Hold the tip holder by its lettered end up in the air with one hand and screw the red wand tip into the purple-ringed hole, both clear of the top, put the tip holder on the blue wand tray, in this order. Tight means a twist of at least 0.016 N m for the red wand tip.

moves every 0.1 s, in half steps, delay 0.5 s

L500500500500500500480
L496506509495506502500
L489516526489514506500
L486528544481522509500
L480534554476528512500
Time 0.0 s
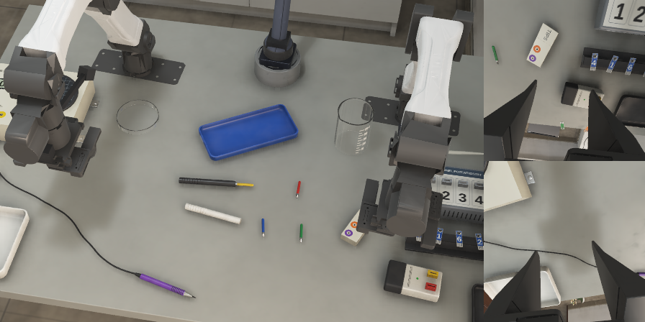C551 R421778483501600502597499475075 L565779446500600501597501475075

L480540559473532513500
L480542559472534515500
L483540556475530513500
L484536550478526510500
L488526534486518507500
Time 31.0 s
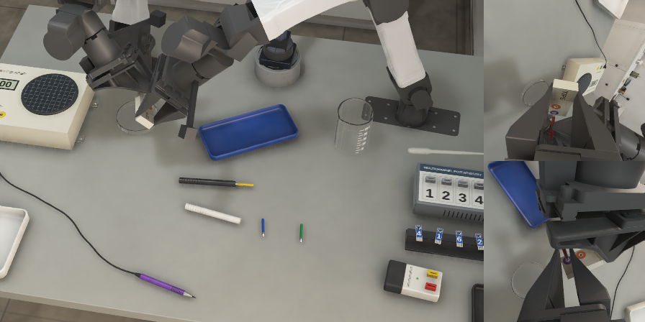C551 R460765509549577459491458410015 L451764495426567507433426505031

hold
hold
R496508498497506501509 L502496501521482513500
R498504499493510497500 L515502500547462522500
R500500500487514495500 L525510513569444531500
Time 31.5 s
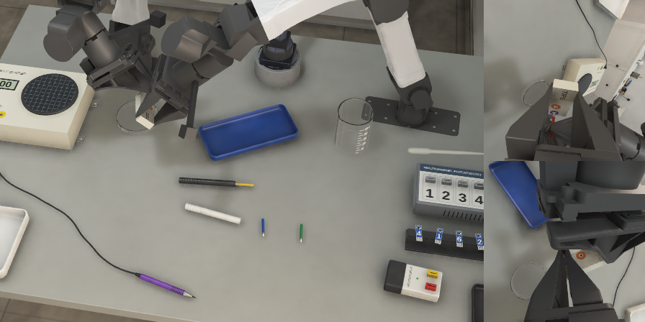C551 R459765509550576459491457410004 L452764495426567507433426505031

R500496500481516494500 L528514522581432534500
R498494499477518493500 L527516529589424537500
R498494499480518492500 L522516542592420538500
R500496500480518492500 L513512551593422536500
R502496501480516492500 L507508557594422535500
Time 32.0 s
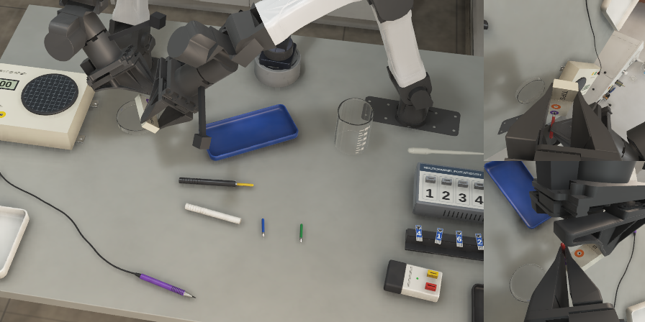C551 R459766509549575456488456411004 L454766495423564506436424486031

R501496503478516491500 L494504560592422534500
R502496501480516490500 L484500560590422533500
R500498500482514492500 L475492555581430529500
R496500498484512496511 L473486543565444527500
R501496498494502500500 L486482514520484515500
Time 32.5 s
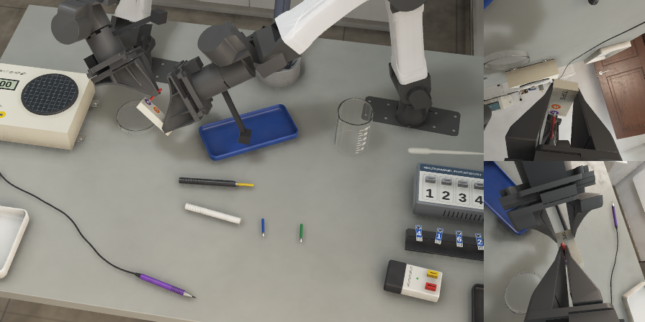C551 R458765510544564436472442423004 L460776504410541487497463407031

R503492497504494502500 L501482483473524502500
R503494497511488505500 L509482463436556488500
R503494497514484508500 L511478446417570481500
R503498499518482508500 L500468437409576480500
R501498498518482508500 L491464438408578477500
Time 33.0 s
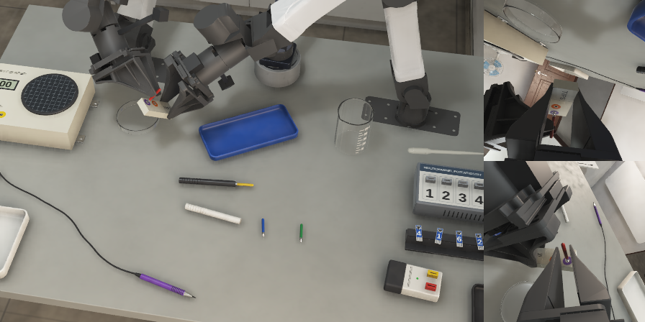C551 R458764510539552424461435435015 L458778516416540462551529419031

R501500498518482508500 L482456445408578477500
R501502498520482508500 L472448452406580476500
R503500499520482508500 L464448461406580476500
R503500499518482508500 L462454471409578475500
R502502501517482505500 L465462485417570474500
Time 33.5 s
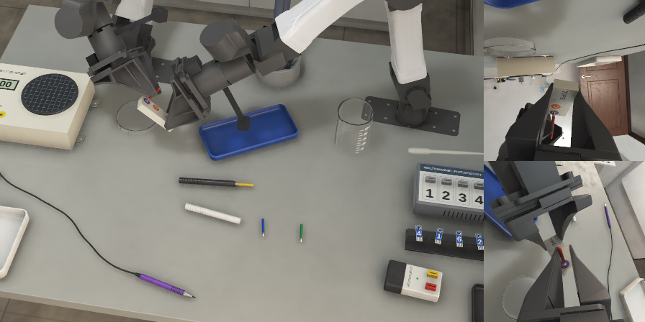C551 R459765510544562435471441424015 L460777505410540485502469405031

R501502503516486504491 L471468497437554480500
R501500503506496502500 L492482494482516497500
R500498500493506497500 L513498499527478513500
R499498502485514494500 L526516511563448526500
R501498503482516492500 L530526521581432529500
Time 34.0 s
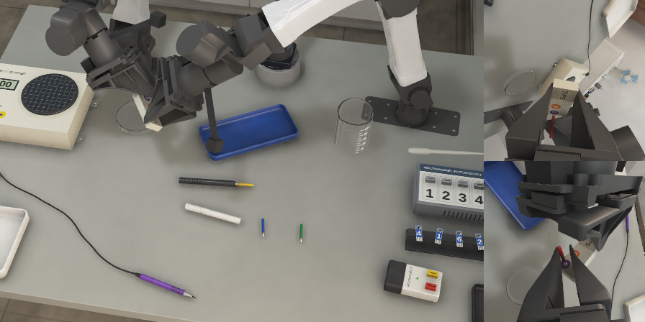C551 R459765509548574452486453413015 L454766496419559506442423474031

R500494500480516492500 L530526527588424532500
R502494501480516490500 L526524537592422534500
R504494502480516490500 L519520547594420535500
R501494503478516491500 L510516554595420533500
R501494503478516491500 L498510558595420531500
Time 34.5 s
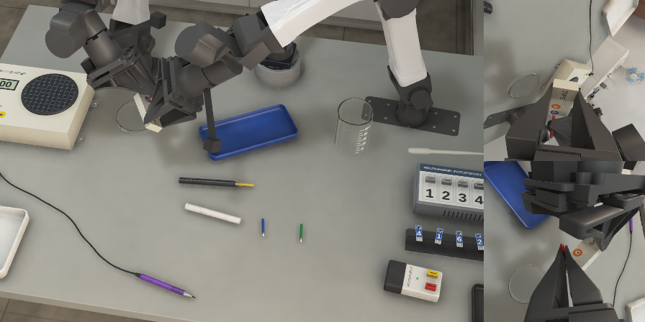C551 R459766509548573451484452414004 L455768497417556505447425461031

R504494502479516489500 L487506557592422529500
R502496501482514492500 L479500552580430527500
R500500500487510495511 L478494538562444522500
R502494501494502498500 L490488509520482510500
R504490500502492501500 L504486480472522499500
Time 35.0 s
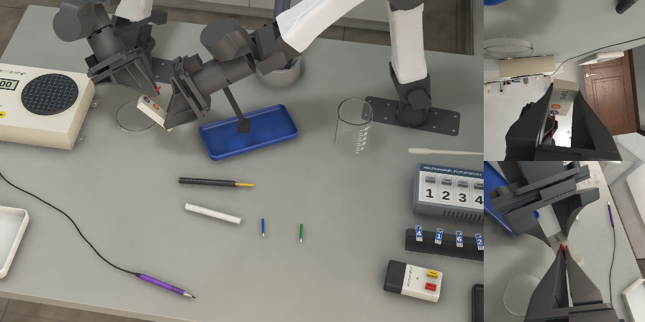C551 R458765510543561433470440426004 L460777508410538481511479403031

R505490498508486506500 L511486459436554488500
R503492497514482508500 L510480444417570481500
R503496497517482507500 L500470437409576480500
R503496499518482508500 L491464438406580476500
R503500499521482507500 L480456444406580476500
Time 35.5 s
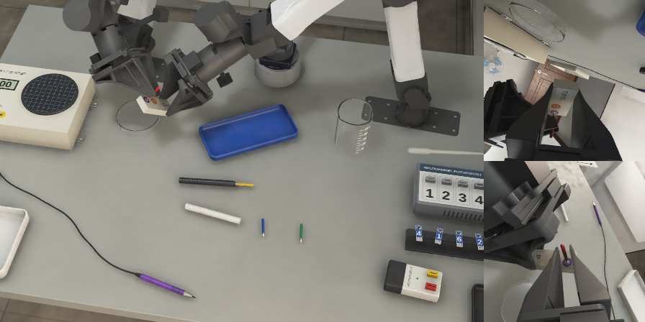C551 R458765510539553425461436434015 L458777515415539464548525416031

R501500498518482508500 L472448452406580476500
R503502499518482508500 L466450462406580476500
R504500500518482508500 L464454472409578473500
R502500501519482506500 L465460485417570474500
R502502501516486504500 L467466497430558480500
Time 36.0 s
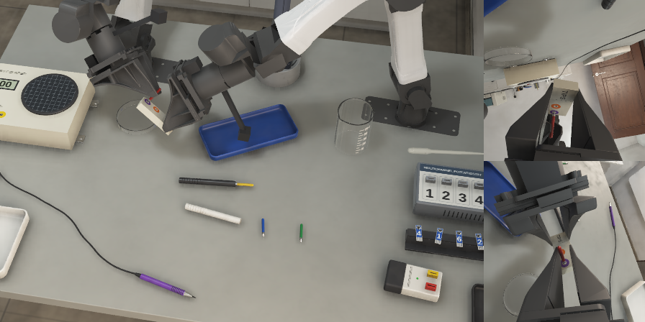C551 R459765509545565439474444422015 L460776502410543491487455412031

R502502501509490504500 L477476497457534489500
R501500503 L487486499482514497500
hold
hold
R497498501496504498491 L506498502521482511500
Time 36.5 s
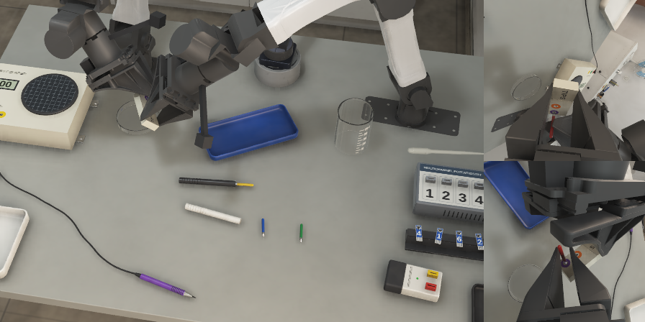C551 R459765509549575456488455411015 L453765496423563507437423489031

R497498501491510496500 L519504501547462522500
R499500502485514494500 L531518513571444527500
R499500502482518492500 L535524521583432530500
R498496499480518492500 L532522526588424532500
R497496501480518492500 L526522537592422534500
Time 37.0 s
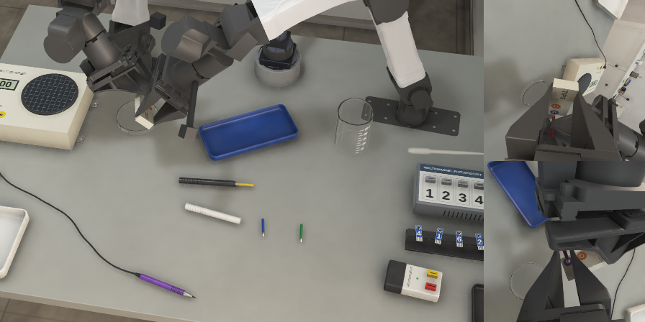C551 R459766509550576459491457410015 L451763495426567507433425504031

R497498501482518492500 L518518546594422535500
R497500501482518492500 L511514552595420533500
R498498499480518492500 L500510556594420530500
R500496500480518492500 L490506556590422529500
R496498498481516494500 L481498551580430527500
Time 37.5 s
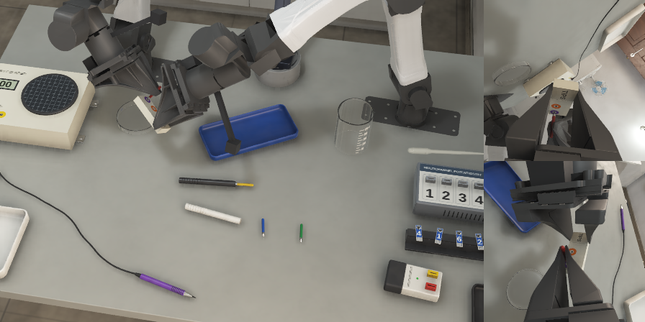C551 R459765510547568444479447418004 L458772500412547497469438428031

R494500498486514496511 L478492536562444523500
R497496497496504500500 L491488507519482512500
R500492496503494503500 L505486478474522500500
R502494496510488506500 L511484459437554489500
R502496496514484508500 L510476444416568483500
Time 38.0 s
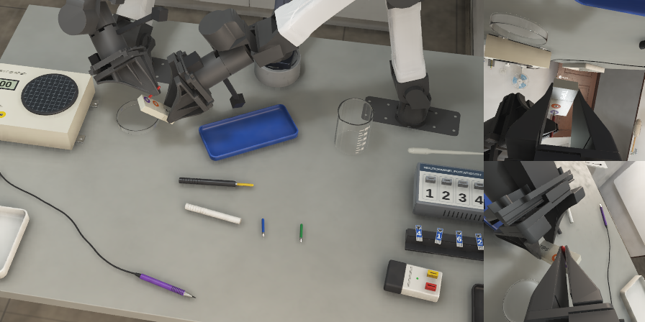C551 R459764510541555427464437431004 L459777514413538469537510408031

R501498498518482510500 L500460437406576481500
R501498498518482508500 L490450440404578480500
R503502499520482508500 L480450444406580476500
R503504499520482508500 L472452452407578474500
R502502501520482508500 L466452462409578475500
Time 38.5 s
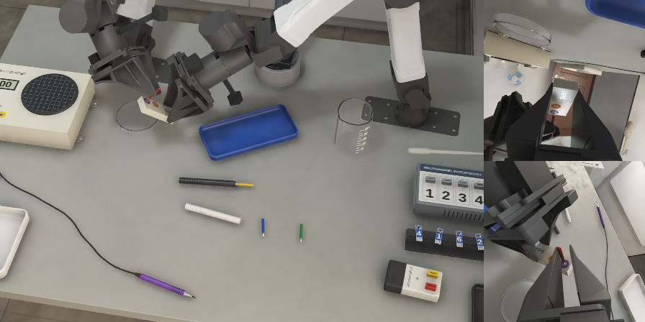C551 R459764510542557429465438430015 L460778511411538473530501404031

R502500501519482506500 L462456471409578475500
R502502501517484505500 L462462487417570476500
R502502501515488506491 L468468500434556481500
R499500502506496502500 L492482499482516497500
R499498502494506498500 L513496499529478514500
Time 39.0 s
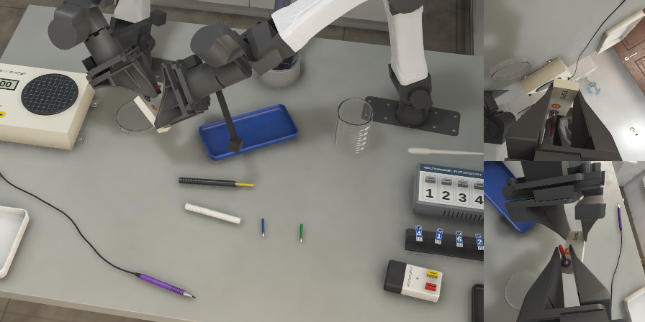C551 R459765509547570446481448417015 L457770498413549501461432438031

R499498502487512495500 L526514511563448526500
R501498503482514492500 L530524521581432529500
R500496500480516492500 L531524526588424532500
R502494501479518489500 L526524537594420535500
R501494503479518489500 L518518546594422535500
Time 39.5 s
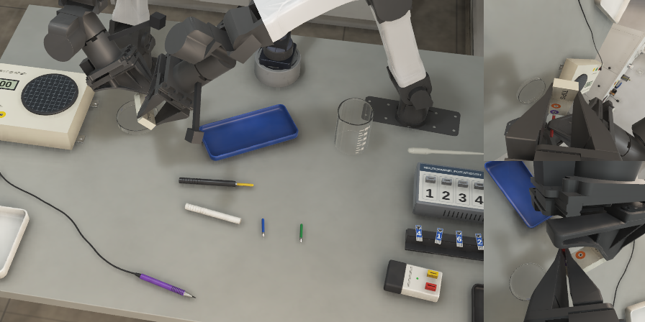C551 R459765509549576457489456411005 L453764495423563507436423491031

R501496503480516490500 L509514551595422533500
R502494501480516492500 L499510556594420530500
R504494502480516492500 L488506556592420529500
R501496503480514492500 L480500552582428527500
R499500502485510494510 L478496538562444522500
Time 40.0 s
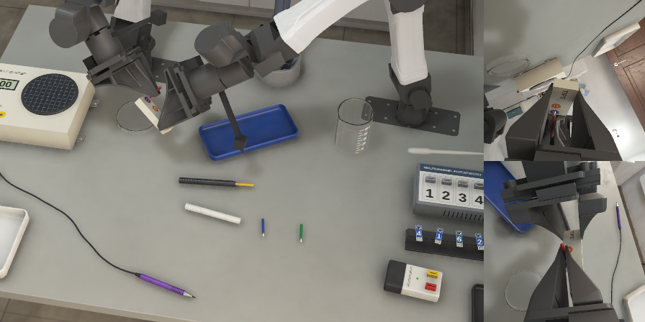C551 R459765510545566440475445420005 L459774502410542493483449416031

R503494499494502498500 L490490509518482510500
R505490498501492503500 L504486480472522499500
R502492496508486506500 L509484458437554489500
R502494496514484508500 L510478444418570483500
R503496497518482508500 L499460439408576481500
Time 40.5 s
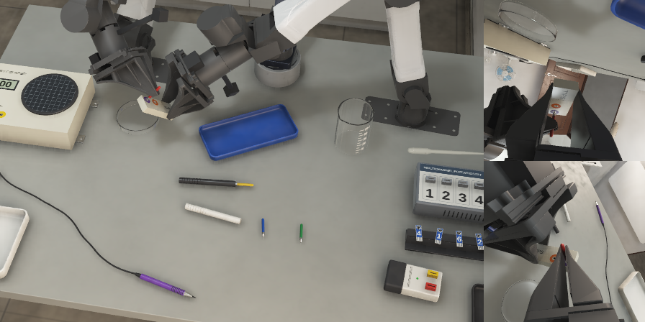C551 R458765510539554425461436434005 L459777515415539465546522414031

R503498499518482508500 L490448442404578480500
R503500499519482506500 L481450447405578478500
R503502499521482507500 L475454451406580476500
R503502499521482507500 L467454460407580474500
R502500501518482508500 L460454471407578474500
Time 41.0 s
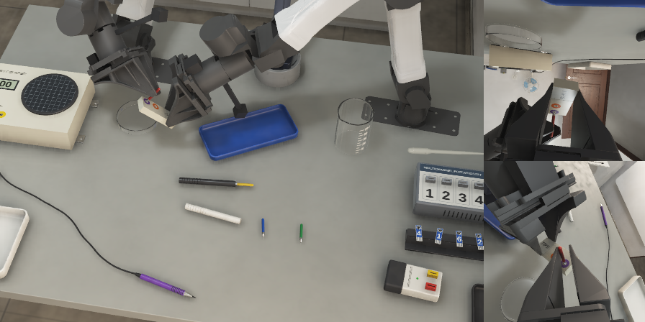C551 R459765510543560432469439427015 L460778508410538479517485403031

R502502501517484507500 L462458487417570476500
R502502501515486506500 L468468498430558480500
R501502503511490505500 L480480496460534488500
L489488500483514495500
hold
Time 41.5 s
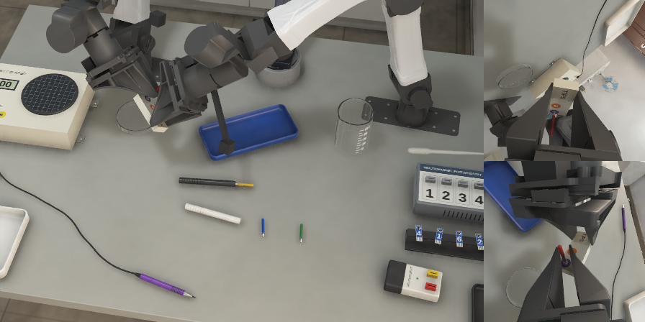C551 R459765509548572449483451415015 L456768497416554504451426455031

hold
R500498500496504498492 L504498500521482511500
R499498502489510495500 L518504499547462522500
R501498503483514493500 L530518510568444528500
R501498503482516492500 L533524520580432531500
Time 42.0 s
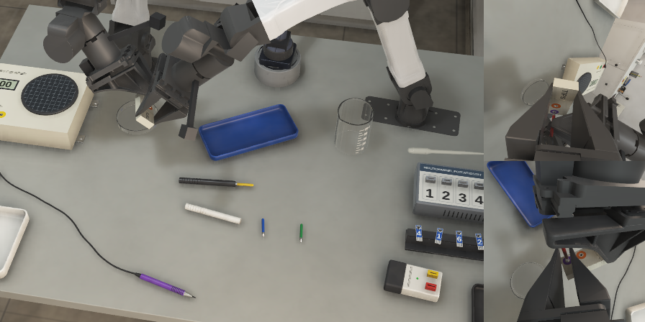C551 R459766509549577459491458410015 L452764496426567507433426505031

R500496500480516492500 L531524524588424532500
R500496500480518490500 L527524535595420533500
R500496500480518490500 L518518544595422533500
R501496503480516492500 L509514551593422532500
R501496503480516492500 L497510555593420532500
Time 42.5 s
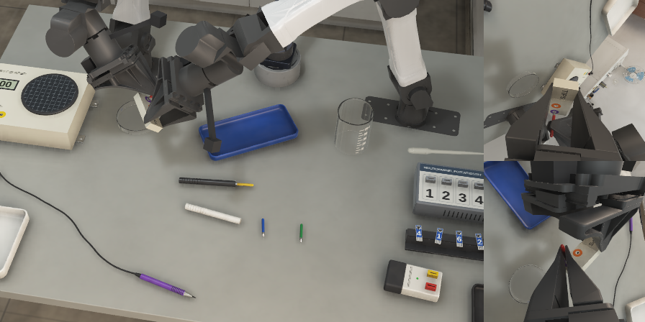C551 R459766510548573451484452414005 L455768497417555505447424462031

R502496501480516492500 L488506556592420529500
R500498500482514492500 L480498548582428527500
R498500499485512494511 L478494536562444522500
R500494500494502498500 L490488509519482512500
R504492500504492502500 L504486480472522499500
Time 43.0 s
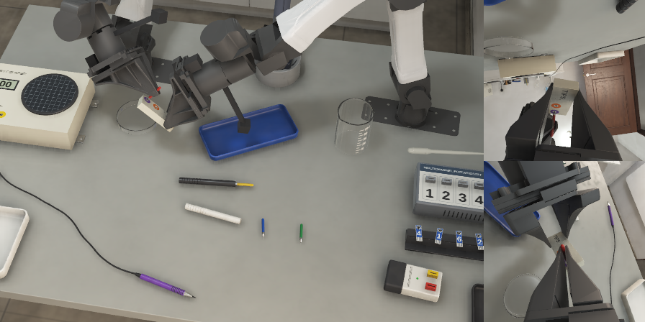C551 R458765510543561433470440426005 L460776508409538481511479403031

R505492498510486506500 L511484459436554488500
R503494497514484508500 L510476446417568481500
R501498498518482508500 L500458437408576481500
R501498498518482508500 L492448440404578480500
R503500499518482508500 L481448447405580478500
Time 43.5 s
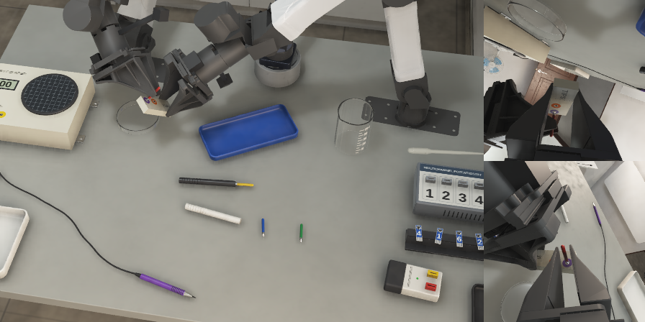C551 R458765510540553425461436434016 L458777515415538463548525416031

R503502499521482507500 L472450454408580477500
R502502501521482507500 L463450463408580477500
R502502501520482508500 L461454473409578475500
R502502501518484508500 L465462485417570476500
R502502501513486505491 L469468496434554481500
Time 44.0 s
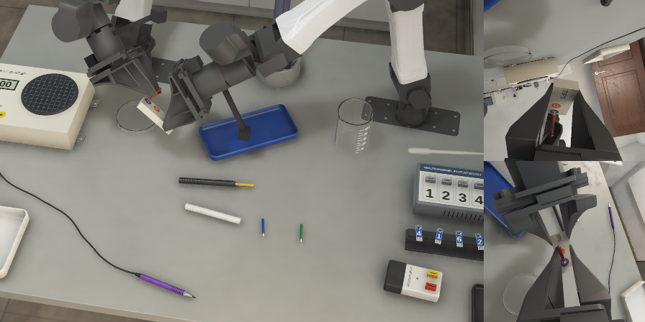C551 R459764509545564438474443422016 L460775502410542491488454412031

R501500503504496500500 L491482496480516496500
R499498502495506496500 L512496498527478513500
R500498504487512495500 L525514508563448526500
R503498503482516492500 L531526519581432529500
R502496501480516490500 L529526525591424531500
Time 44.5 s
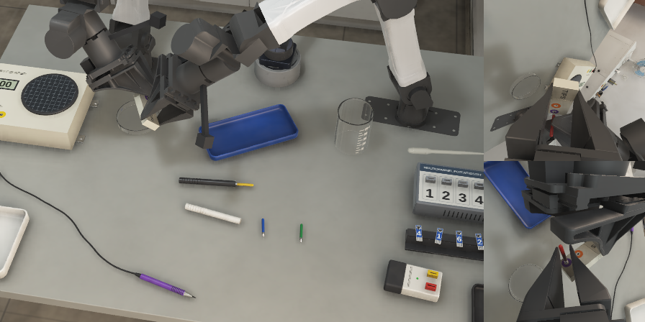C551 R459765509549575456488455411013 L453765496422562508438423488031

R502494501480516490500 L525524534592420534500
R502494501479516489500 L517518544594418535500
R503494503479516489500 L509514551595420533500
R503494503479516489500 L498510558595420531500
R505494504480514490500 L489506558592420529500
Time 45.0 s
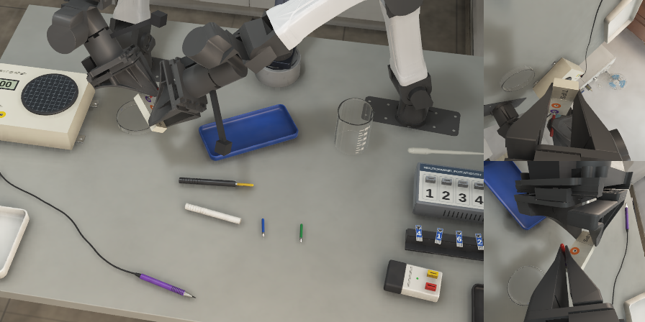C551 R459766509547572449483450415004 L456769498415553504452426453031

R504496502482514492500 L481500551582428527500
R500498500485512494510 L478494536564442522500
R501494498493502497500 L490490509517484511500
R505490498501490503500 L504488480470524499500
R505492498508484506500 L512488460436554487500
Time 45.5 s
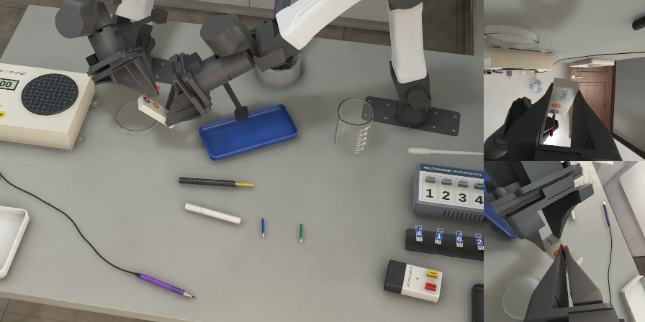C551 R458765510541558430466438429005 L460777511411538475525495403031

R503492497514484508500 L511478446417568481500
R503496497517482507500 L501460440408574481500
R503496499518482508500 L490450440406578481500
R503498499519482506500 L482452445406580476500
R503502499521482507500 L472454452407580474500
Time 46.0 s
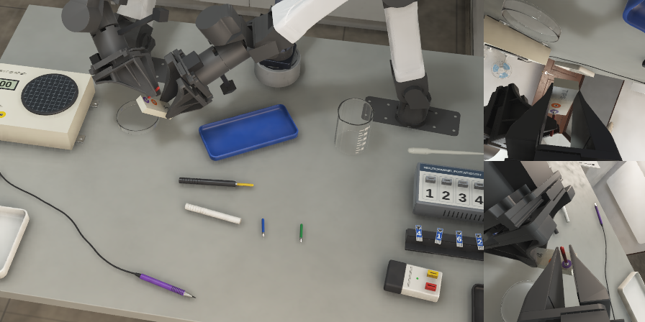C551 R459765510540555427463436432015 L459778514413537467541515410031

R502502501520482508500 L466454462407580474500
R502500501520482508500 L462456471409578475500
R502500501517484507500 L464460487417570476500
R502502501515486506500 L467468497432558481500
R501502503509490504500 L479480498458534487500
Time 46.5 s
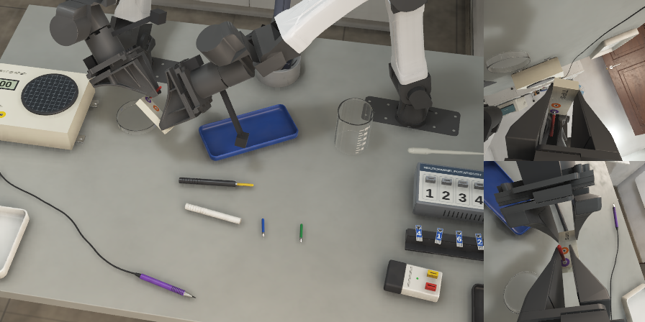C551 R459765509546567442477446419015 L459773500411545496474442423031

hold
L493494501496504500500
R500498500
hold
R500498500500500500492 L493494501502498505500
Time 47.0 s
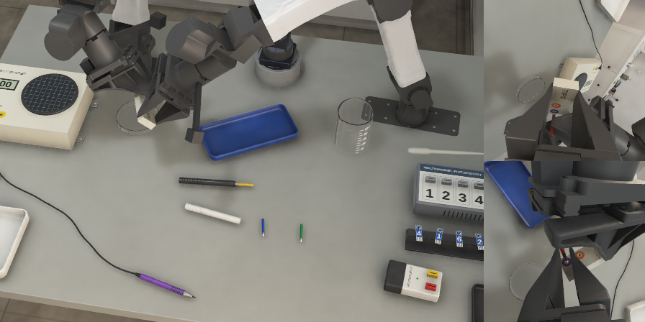C551 R459766509549576458490457410015 L452764496425565508435424500031

R499498502496504498500 L504498500521482511500
R499498502492510494500 L517504501545464521500
R501498503486514492500 L526514511568444528500
R502496501482516490500 L531520519582432532500
R502494501480516492500 L529520525589424535500
R502494501479516489500 L522520535591422536500
